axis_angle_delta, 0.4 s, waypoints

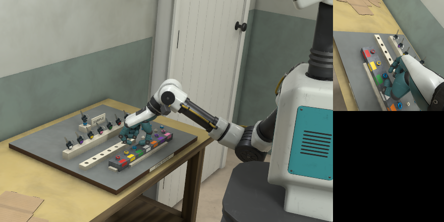R 518 -343 59, -1 0 -100, 95 32 -1, 11, tips 17 28 107, 18 65 108, 7 44 74, -10 41 64, -21 39 59. Base. Camera 79 1024 773, 23 -90 -38, -96 -28 9

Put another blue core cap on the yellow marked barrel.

position: -1.2 -14.9 0.6; rotation: 0.00 -0.03 -1.00 14.5; gripper: 1.1; thumb: 0.0 0.0 0.0; index: -0.1 0.0 0.0; middle: 0.0 0.0 0.0; ring: 0.0 -0.1 0.2; little: 0.0 0.0 0.0
